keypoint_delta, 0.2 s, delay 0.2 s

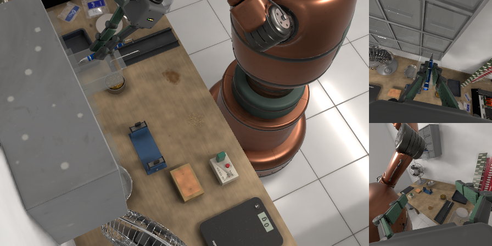R 58 1033 1200, -34 23 -91, -94 -3 34, 138. L -143 945 613, -62 73 -30, -44 0 90, 12. Camera 1514, 5 91 42, 100 -5 0

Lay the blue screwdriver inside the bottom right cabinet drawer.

R500500500500500500500500500 L485520493508502491497502512
